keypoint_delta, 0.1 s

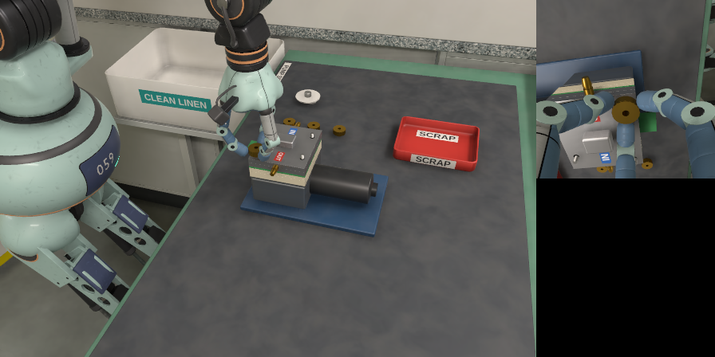R -46 468 620, 1 100 0, -55 0 84, 25, tips 0 -21 147, 18 10 147, -18 10 147. Base. Camera 603, -4 66 75, 100 6 0

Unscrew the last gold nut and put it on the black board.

R500500500480500488520500511t500498500i501501500m499501500 B500500500
